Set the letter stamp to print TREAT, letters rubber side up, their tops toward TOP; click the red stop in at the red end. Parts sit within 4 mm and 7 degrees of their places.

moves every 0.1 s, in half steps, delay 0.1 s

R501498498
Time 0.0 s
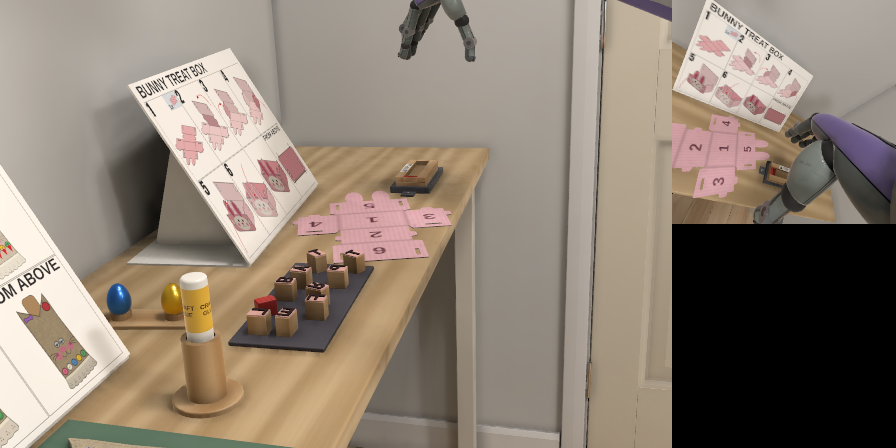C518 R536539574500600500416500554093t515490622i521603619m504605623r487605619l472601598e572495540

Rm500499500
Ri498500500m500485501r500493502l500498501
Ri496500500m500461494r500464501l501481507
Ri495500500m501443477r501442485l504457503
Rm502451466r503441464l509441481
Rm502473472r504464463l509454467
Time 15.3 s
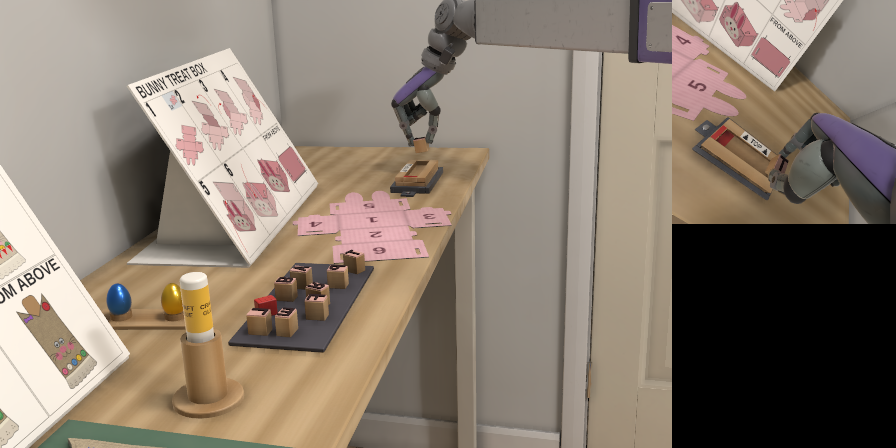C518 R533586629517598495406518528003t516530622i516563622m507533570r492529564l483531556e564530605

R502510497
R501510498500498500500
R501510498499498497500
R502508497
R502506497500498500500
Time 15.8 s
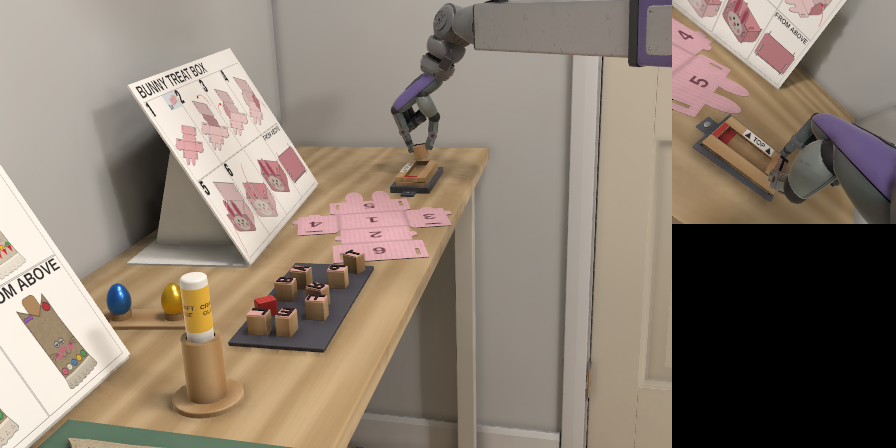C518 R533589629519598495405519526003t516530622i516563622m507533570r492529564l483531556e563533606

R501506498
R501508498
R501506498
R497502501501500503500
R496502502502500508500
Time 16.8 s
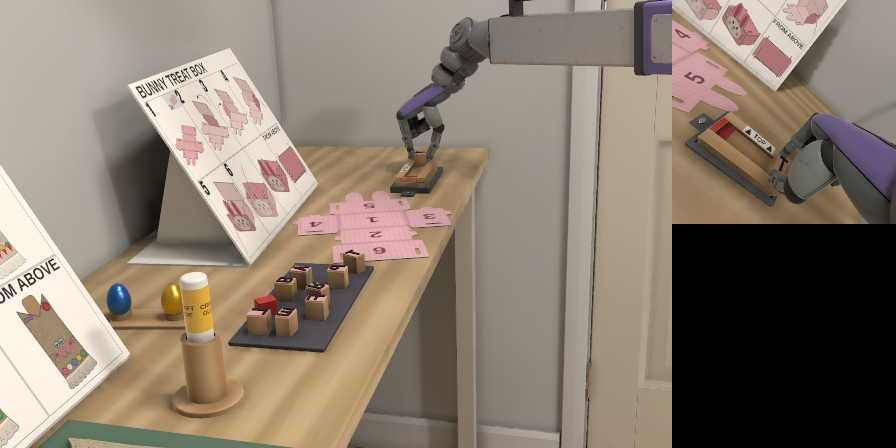C518 R533593630504600499403504526004t516529622i516563622m507533570r492529564l483531556e569539605

R503500502501500503500
hold
R503498499
hold
hold
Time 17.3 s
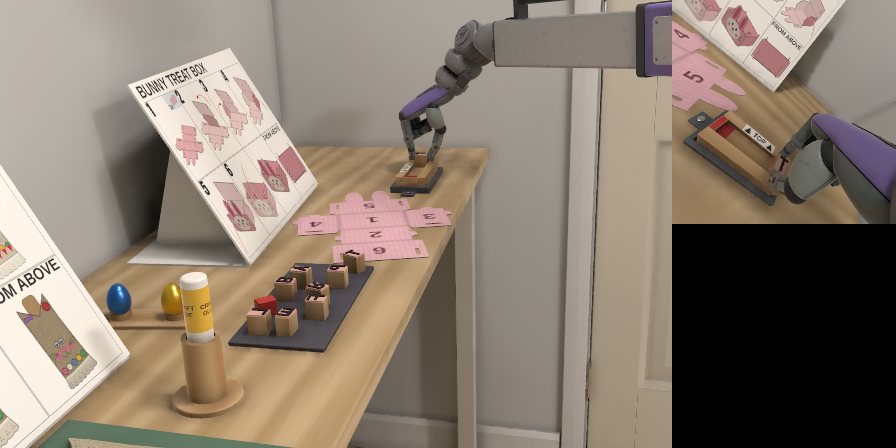C518 R533593630502600499403502526004t515529622i516563622m507533570r492529564l483531556e572540605

R501498498t501509498i501493499
Rt500501500i500499500r500500499
R502498497t500499500i500501500r500500501
Rr499500500
R501496498t500499499i500501500r500500499
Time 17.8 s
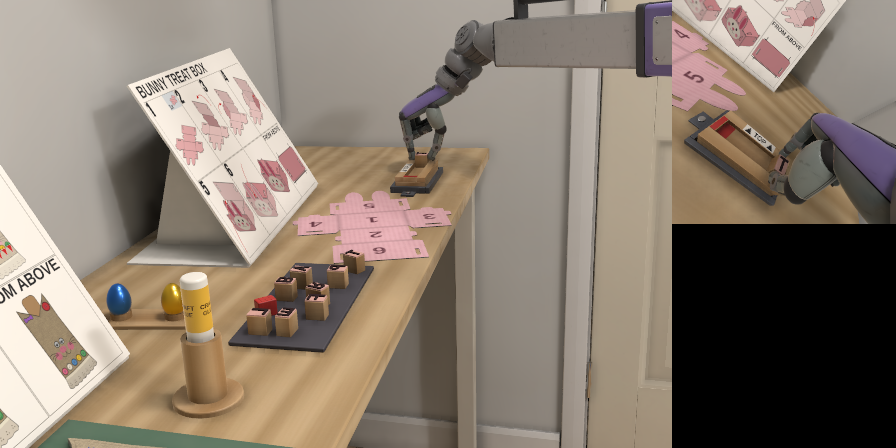C518 R534593630502600500403502526006t515528622i516564623m507533570r492529564l483531556e572540605

Rt500499500r500500499
Rt500496500i499504501
R501498498t500494500i499508500m500500506r500501506l500500506
Rt500495500m500500509l500499508
Rt500499500i500504500m500502508l500500506
Rm500501505r499501503l500500506
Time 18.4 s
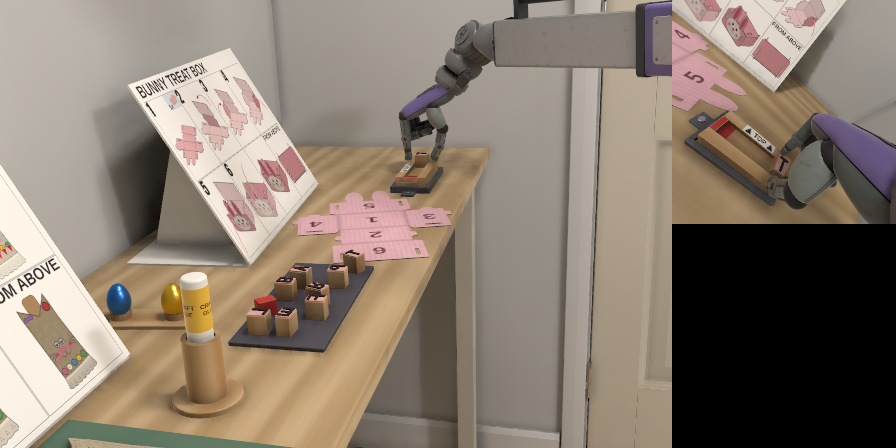C518 R534593630502600499403502526016t515522622i515572623m507533577r492530570l483530562e572540604

R499498497m500501503r499501503
Rm499501503r499501503l500500504
Rm499501503r500501503l500501502
Rm500501503r500501503l500501502
Rm500501503l500501502
R501486498m500501503r500500502l500501502
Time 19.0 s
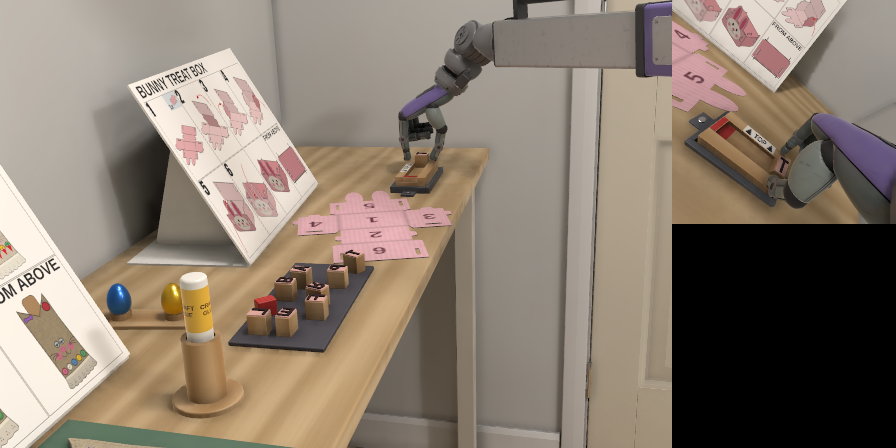C518 R533593630502600499403502526016t515523622i515573623m506535583r491531577l482531568e571540604

R502466497m500501503l500501502
R497456482500494500500
R488458453500480500500
R477470421501466498500
R469484396499456497500
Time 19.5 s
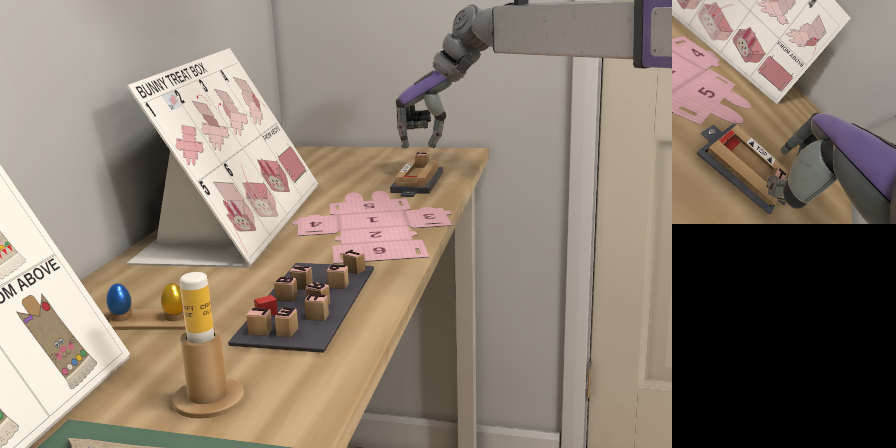C518 R532585624502600500401502516017t515523622i515573623m507536587r491531578l482532570e571534602

R463496385498450496500
R462498383499444495500
R464498384500440496500
R464498384499438497500
R466500385499438497500
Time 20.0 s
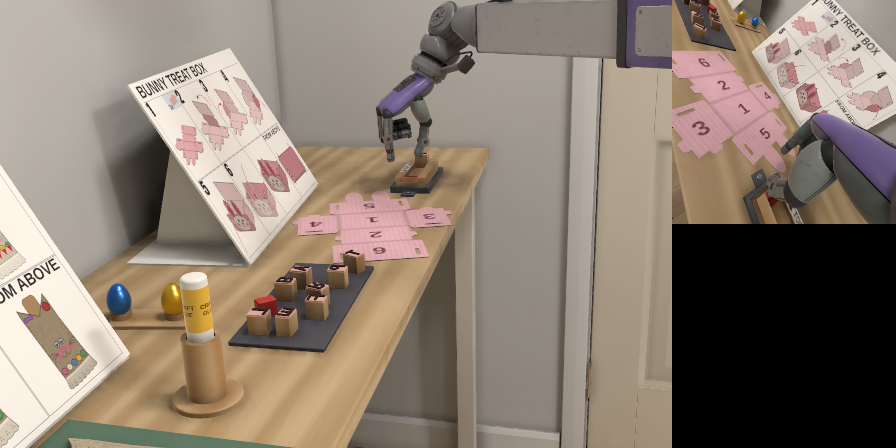C518 R523584595505600503405506469017t515523622i515573623m507536587r491531578l482532570e561532586

R467500387502436497500
R467500390502436497500
R466498389500432496500
R466498392500432496500
R468498393500432496500
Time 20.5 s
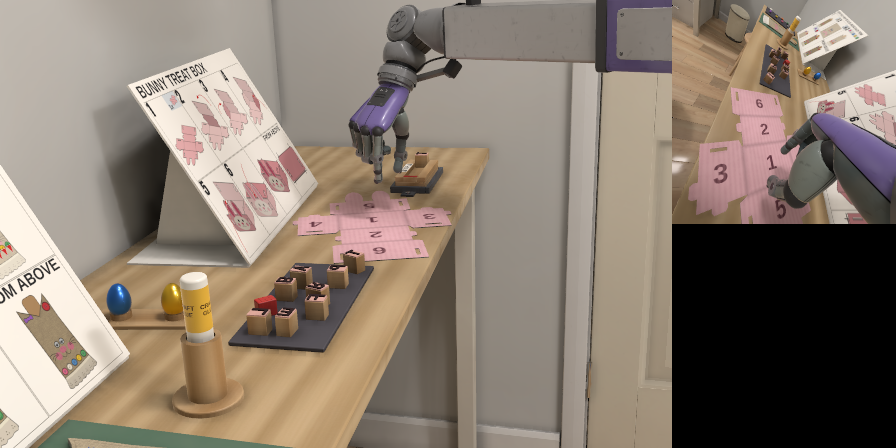C518 R514584566505599509438510422017t515523622i515573623m507536587r491531578l482532570e545531569

R468500393502432497500
R469500391502430497500
R469498391504432498500
R467498390503434499500
R467498390503434499500
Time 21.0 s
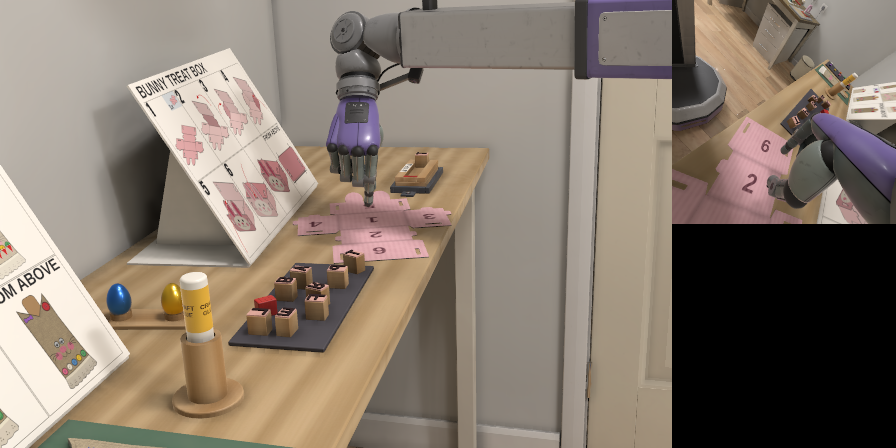C518 R506584538500599515494515401017t515523622i515573623m507536587r491531578l482532570e526530546

R467500390503434499500
R469498391503436499500
R469498387502438501500
R468498386503440502500
R467498390503446502500
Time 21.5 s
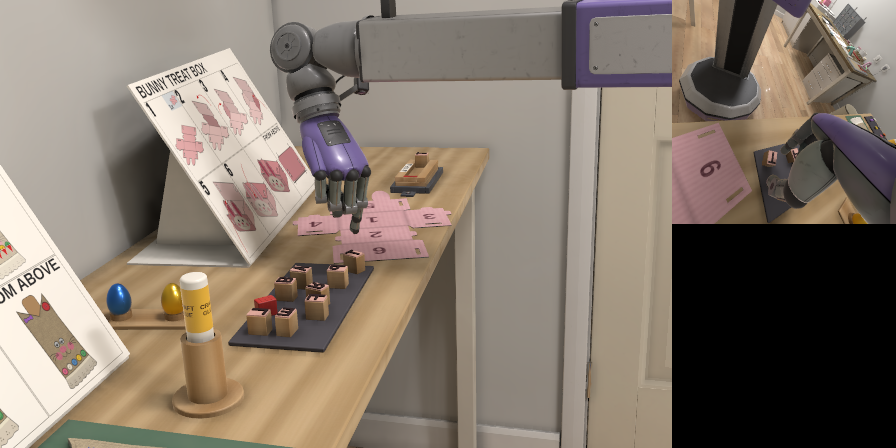C518 R497585509491598515549518415017t515523622i515573623m507536587r491531578l482532570e509530516

R470498394501450503500
R474500406499458502500
R479508422501466503500
R483520439501474503500
R490526462499482502500
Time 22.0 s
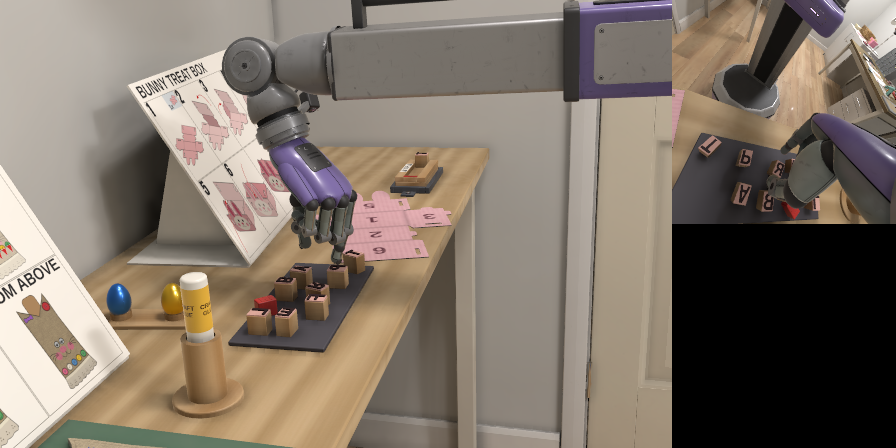C518 R490586484484598512578521441017t515523622i515573623m507536587r491531578l482532570e499530488

R497526482
R500518496500496500500
hold
hold
hold
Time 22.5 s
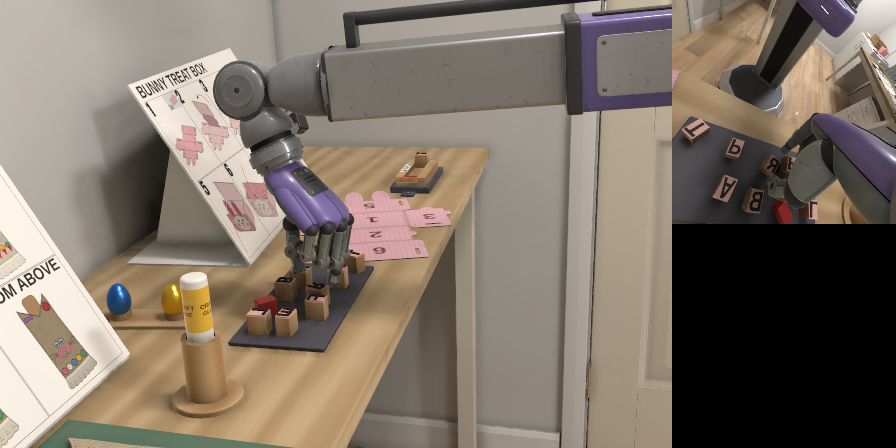C518 R489591480483598511582520446017t515523622i515573623m507536587r491531578l482532570e497535481

hold
hold
R503498502
hold
R503498502
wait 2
R502502504t500501500i500498500
R502508504t501506499i501493500m500500499r500499498l501500500
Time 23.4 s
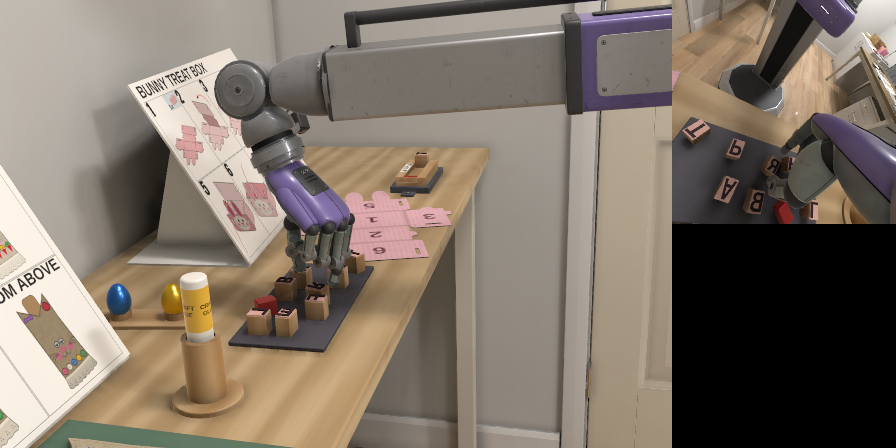C518 R489591481483598511582520446017t515523622i515573623m507536587r491531578l482532570e497535482

R502516504t500501500i500499500m500501500r500500499l501500501
R502522501t500501500i499500500
R502522501i499502500m500500501
R502516501
R502508501
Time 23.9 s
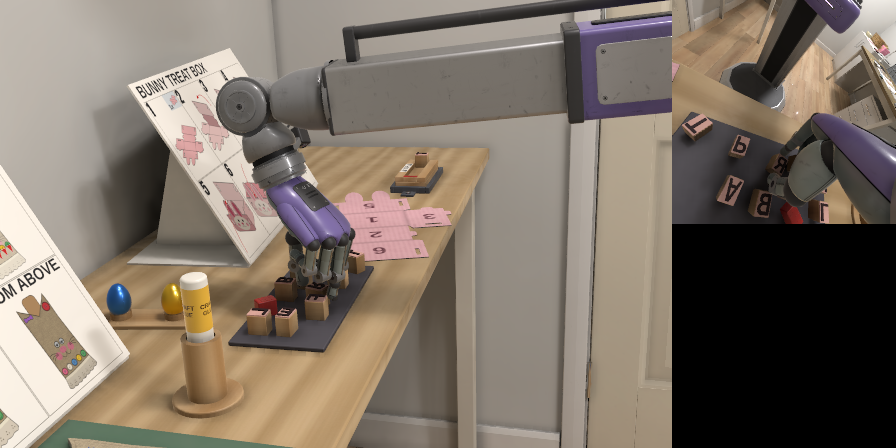C518 R489596481483598511582520446013t515525622i515570623m507537587r491531578l482532570e497539482

hold
R503498499
hold
Rt500501500i501495499
Rt500505500i501492499
Ri501495499
Rt500504500i500500501
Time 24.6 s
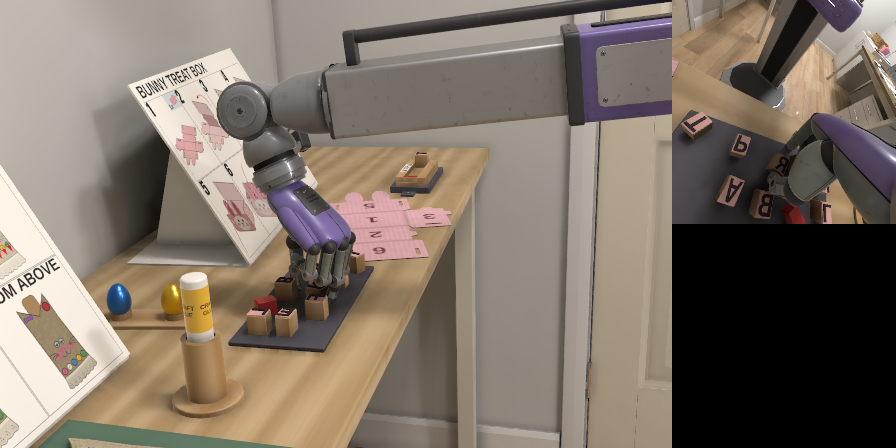C518 R489597481483598511582520446009t515527622i515566622m507536587r491531578l482532570e497540482

Rt500503499m500500499
Rt501508497i501494499m500499496r500499496l501500497
Rt501511496i502488497m500498496l501499496
Rm500498496r500499496l502499496
Rt500510497i501487497m500498496r500499496l502499496
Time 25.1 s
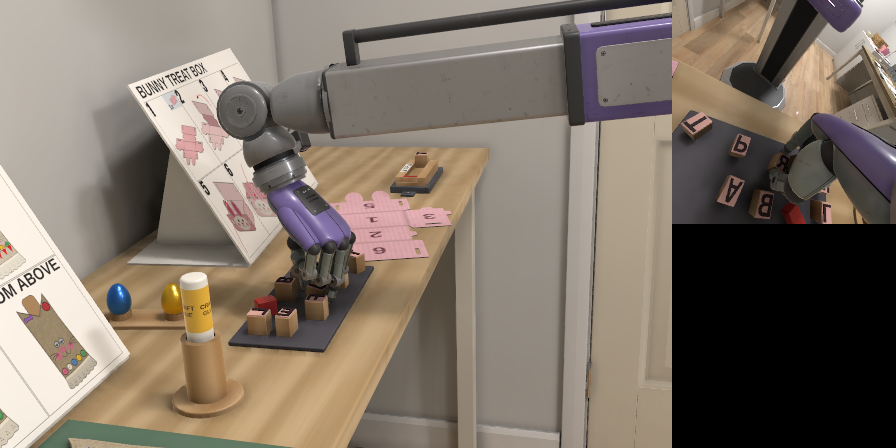C518 R489597481483598511582520446005t516531621i516565623m507535584r492531576l482532568e497540482

Rm500498496r500499496l501500496
Rm500499496r500499496l501499496
R502494501t501511497m500499496r500499496l501499496
R502480501m500499496r500499496
R503462502500502500500m500499496r500499496l500500498
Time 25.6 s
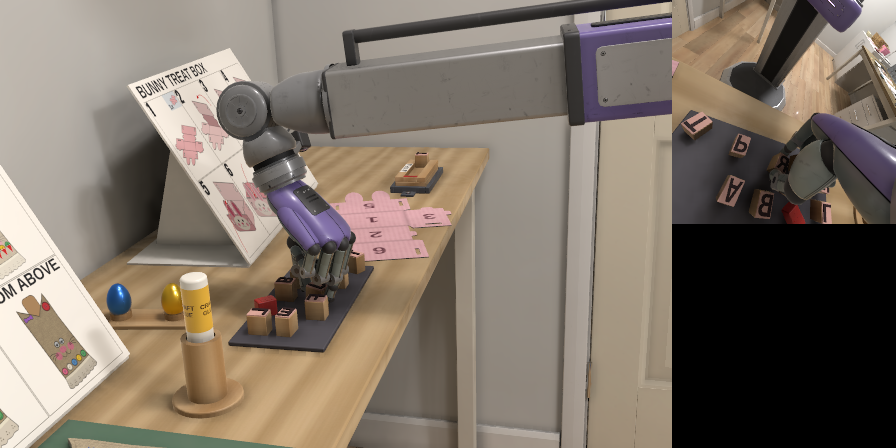C518 R489597481483598511582520446004t515530621i515565622m507533578r492529571l484530561e497540482

R505442508502508501500m500499496r500499496
R509432519502516501500
R520448553501528503500m500500497r500500496l500501499
R531472586499540502500
R536490605500550500500
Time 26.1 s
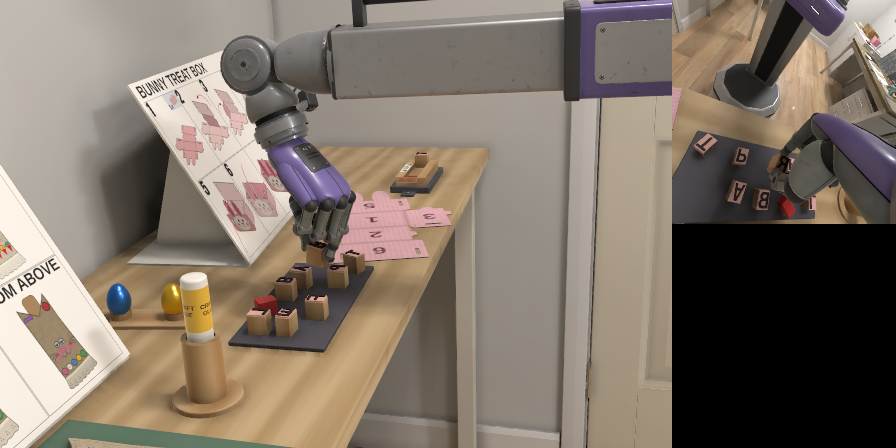C518 R490584486483598514575522437003t515530621i515565622m507532573r492528566l483530558e500529488

R535496609502554501500m500500498r500501498
R534498608503558502500
R535498606503560502500
R536498605504562500500
R535498602503562499500
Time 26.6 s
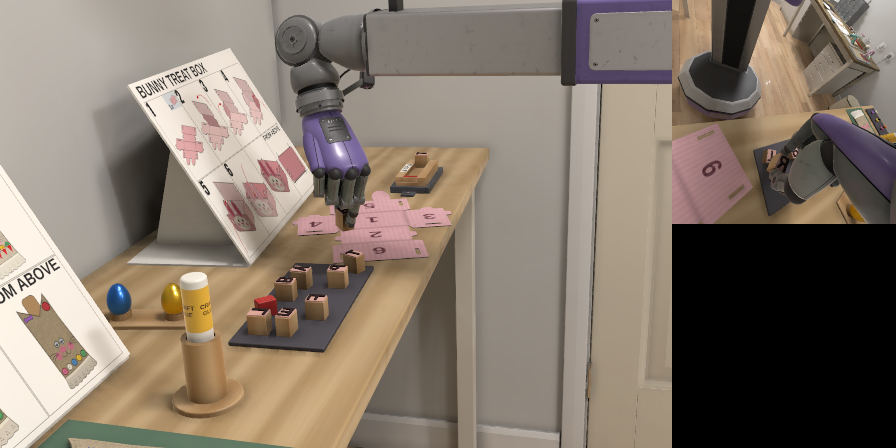C518 R499583515491597521535523409003t515530621i515565622m507532570r492529564l483531557e513527517

R533498601503564499500
R532498603504566500500
R532498603504566500500
R531498597504564500500
R531498597505566503500
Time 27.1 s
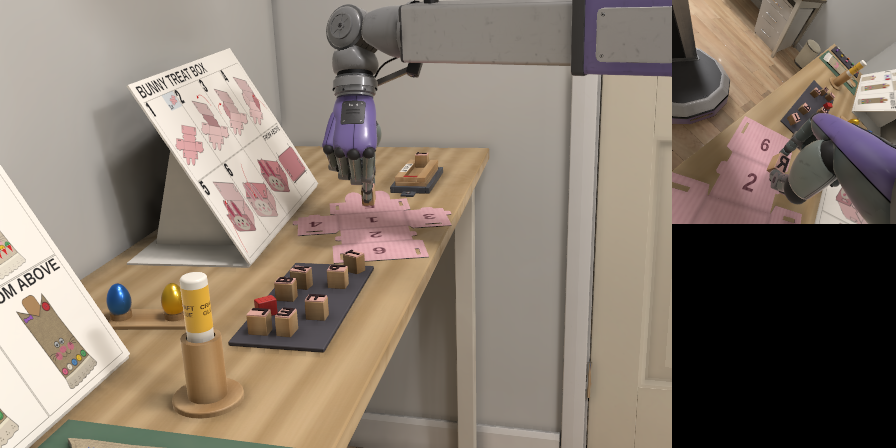C518 R507583542506597524479525406003t515530621i515565622m507532570r492529564l483531557e527527542

R533498601507568504500
R533498601507568504500
R532498600506566501500
R531498602503564499500
R531498604500564496500
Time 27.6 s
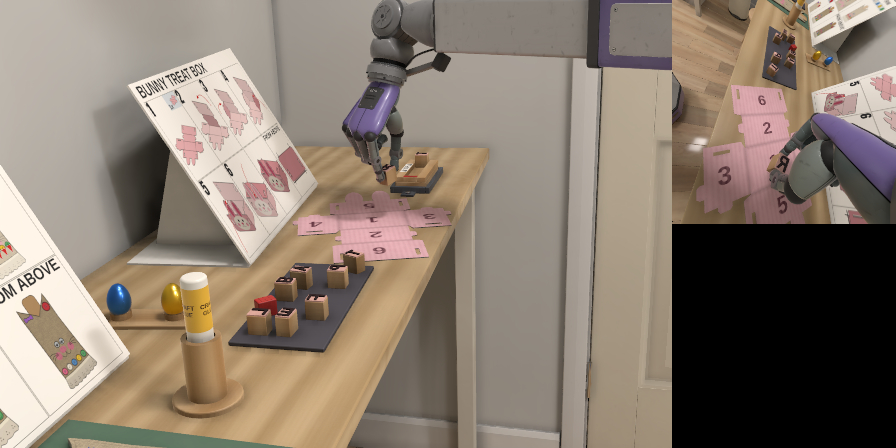C518 R515583568519596520428527436003t515530621i515565622m507532570r492529564l483531557e541527561

R532498607499562495500
R533498605500560496500
R535498609501560498500
R535498609501556498500
R533498605502550497500
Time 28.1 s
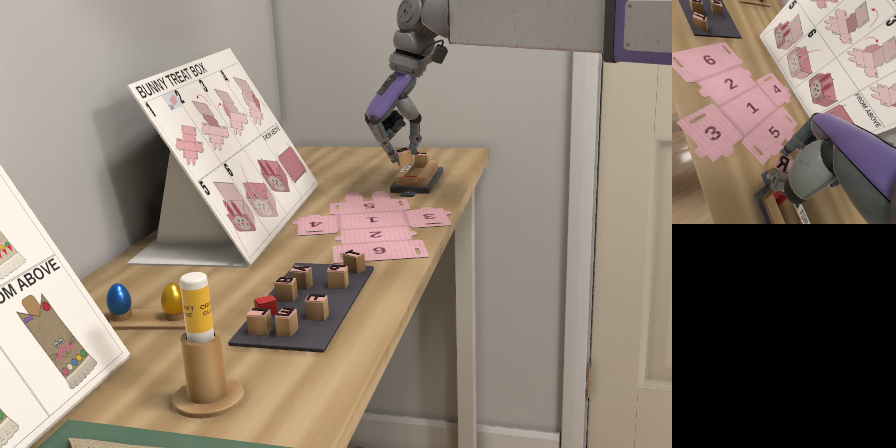C518 R524583596530595504406530484003t515530621i515565622m507532570r492529564l483531557e549527582

R531500597502546497500
R527502584503538499500
R526506571503530499500
R521516547501520498500
R516526524501512498500
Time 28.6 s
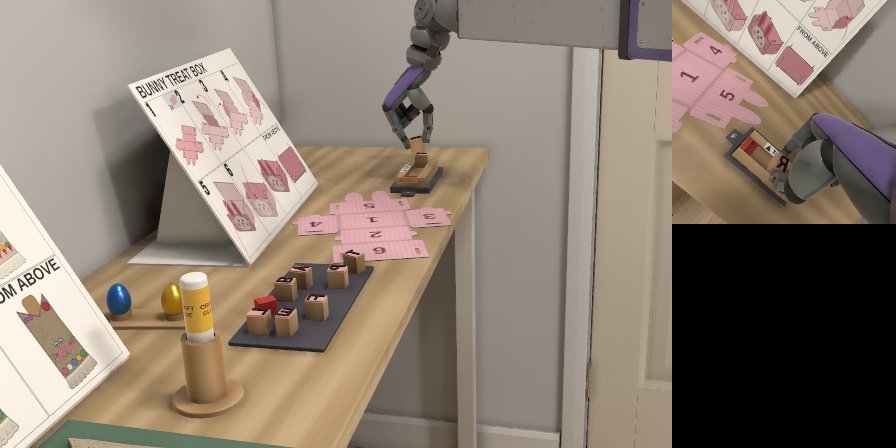C518 R531584620530595492408531522003t515530621i515565622m507532570r492529564l483531557e555527600

R506526513
R498520511
R497510505
hold
R501498498
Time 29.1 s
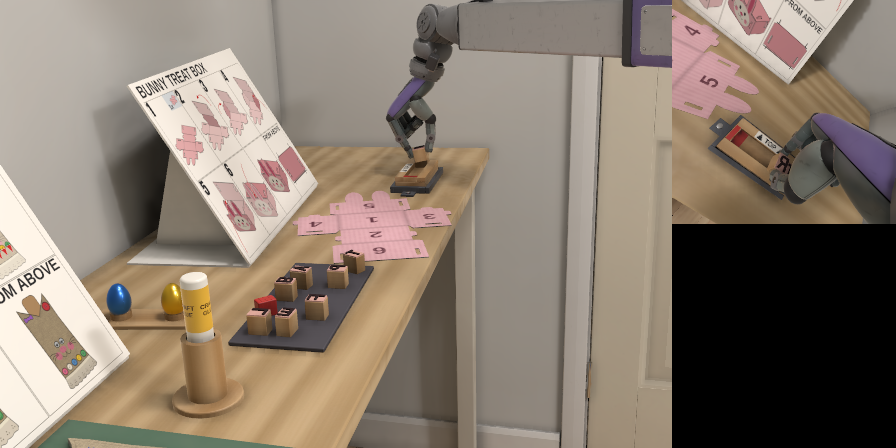C518 R532590625531595491409532527003t515530621i515565622m507532570r492529564l483531557e556532604

hold
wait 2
R502496497
R500496496500502500500
Rt502511497l501500500
hold
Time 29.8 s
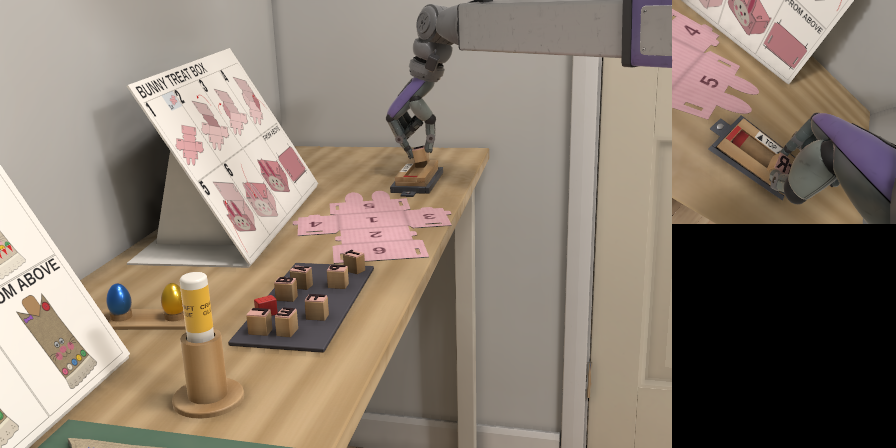C518 R532590625531595490409532527003t515530621i515565622m507532570r492529564l483531557e556532604

hold
R502500497
R503504495501500503500
R504506493501502503500
R504506493501502503500
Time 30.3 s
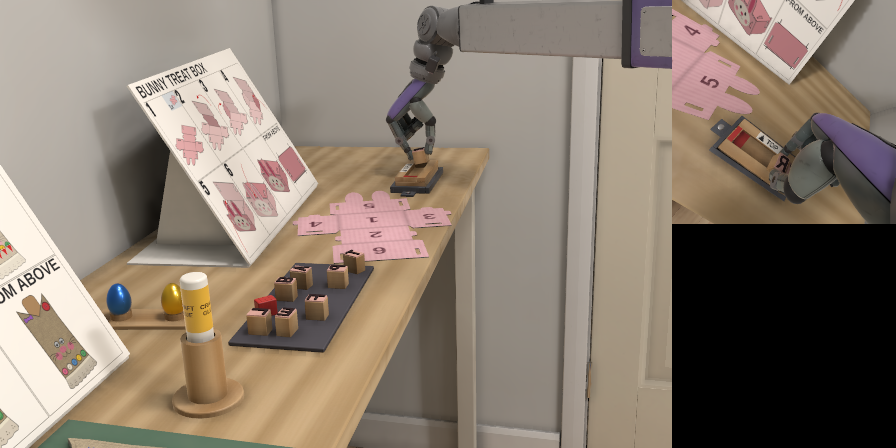C518 R532591624530595491409531527003t516530621i515565622m507532570r492529564l483531557e556533603

R499504497502500504500
R497502501501500505500
R498500503502500508500
R500500507505500512500
R502502508505500515500
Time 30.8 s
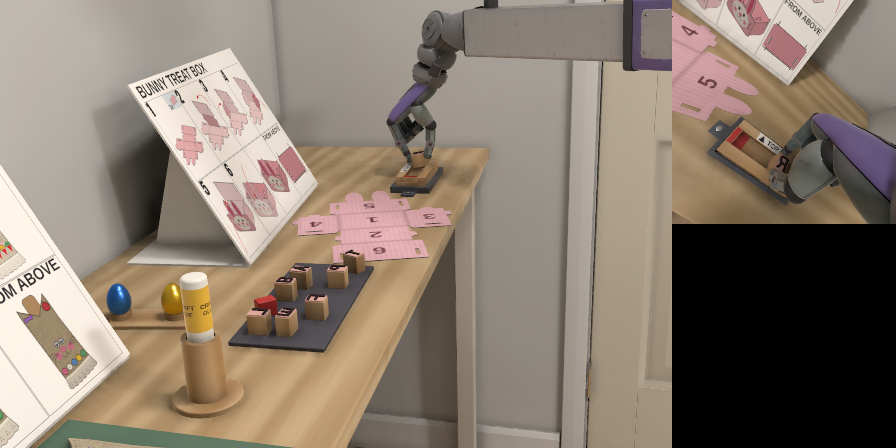C518 R532592624525597492408526528003t516530621i515565622m507532570r492529564l483531557e558535602

R506504506506500517500
R510506503506500517500
R511504502
R506502501501500505500
hold
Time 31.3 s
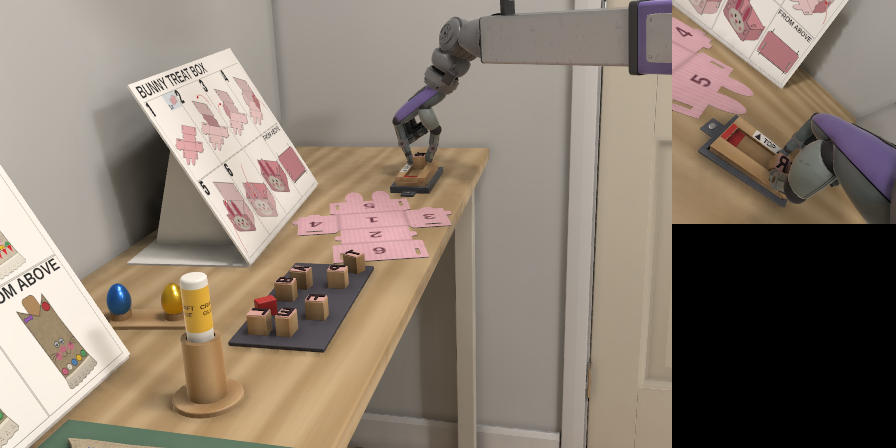C518 R532594626513599496405514529003t516530622i515565622m507532570r492529564l483531557e565538602

hold
Rt500509497i501490498
R501498498t500504499i500496499
Rt500499500i500501500r500499500
Rr500499500
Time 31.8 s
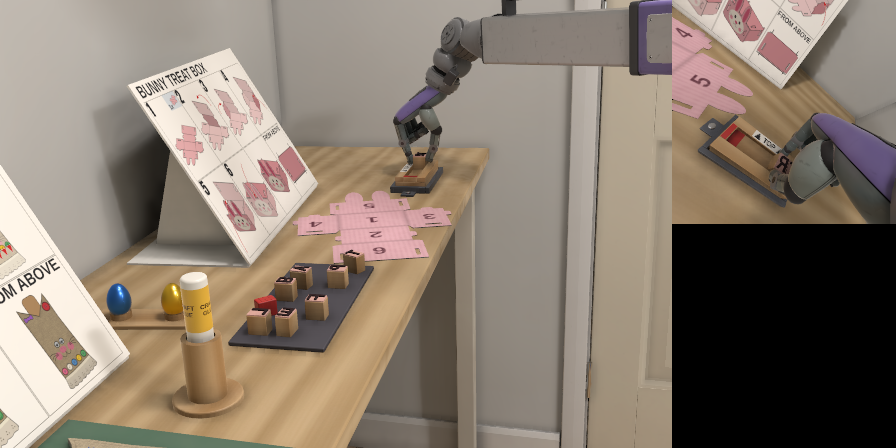C518 R532594626512599496405513529004t516529622i515565622m507532570r492529564l483531557e566538602

Ri500501500r500501500
Rt500499500i500501500r500501500
Rt500498500i500503500
Rt501497500i500504500
Ri500505501
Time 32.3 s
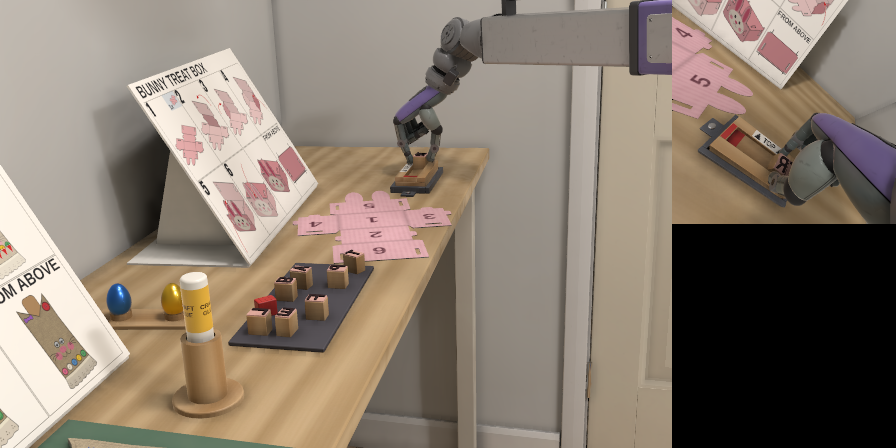C518 R532594626512599496405513529008t516527622i516566622m507532570r493529565l483531557e566538602

Rt500499500
R501496498i500504500
R501480498i499504500
R500462493500502500500
R491454469500508500500t500498500i499500500m500501507r499500503l500500502
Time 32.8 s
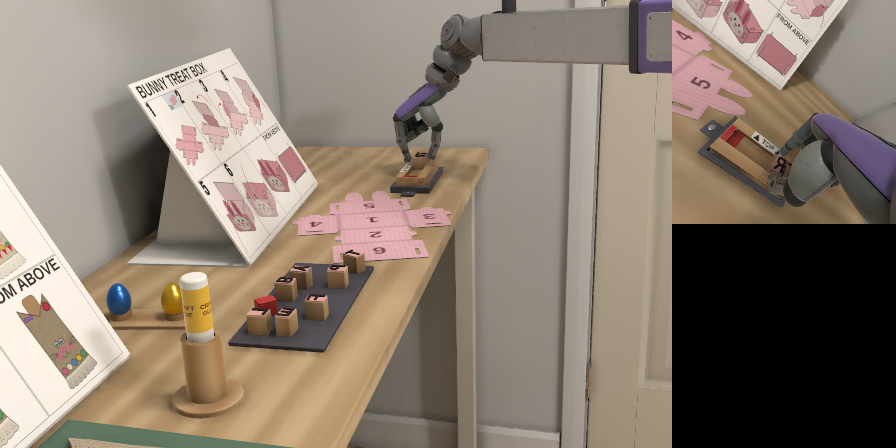C518 R532591626512599496405513529012t516525622i515572623m507532570r493529565l483531557e566537601

R481460438500514500500t499498500i500499500r499501506l499500508
R470474406502520501500t499498500m499503511l499500506
R466490389502526501500i500501500l500501509
R461496377501530503500i500501500m500502505r500501503l500501506
R459498376501530503500m500501503r500501503l500502504
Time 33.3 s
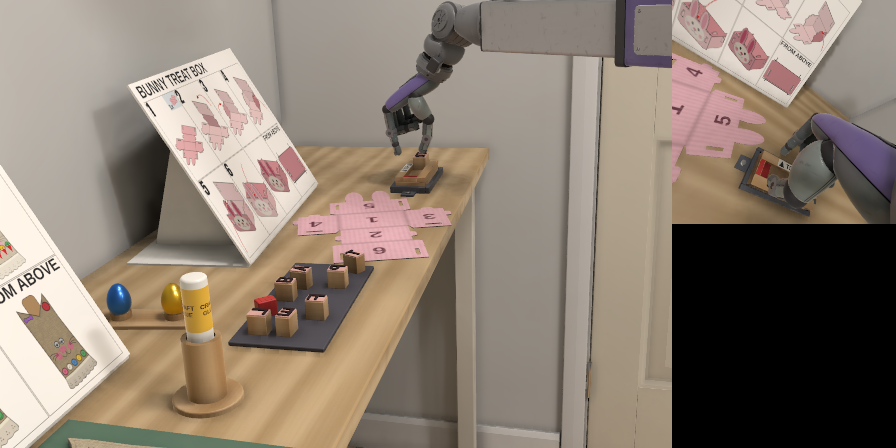C518 R526585605511599494412512545015t515523622i515572623m506535582r492530572l482531565e562531581

R461498377501532503500m500501503r499501503l500501502
R461498377502534501500m500501503r499500503l500501502
R462498375502536501500
R461498377501538503500m500501502r500500502l501501502
R459498376501540503500
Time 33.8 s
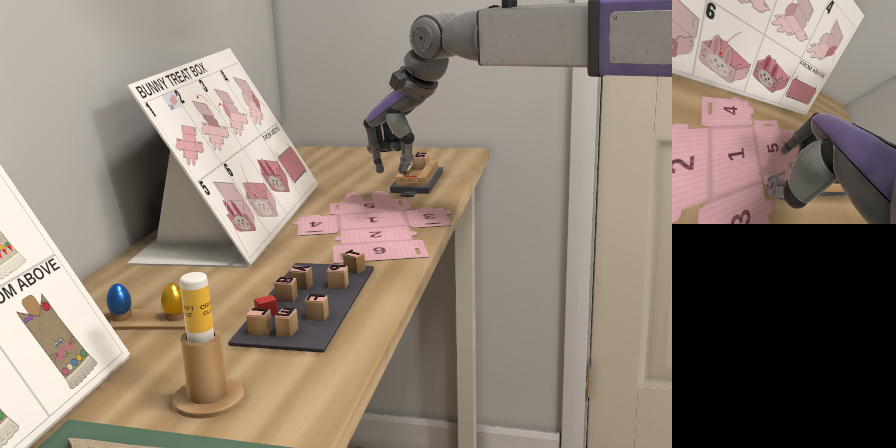C518 R516585573507600493429510570016t515523622i515573623m506536586r491531577l481532569e553531545

R458498378503540502500m500500501
R460500379503540502500l500500501
R461500377502540501500
R462498380502538501500
R460498379502540501500
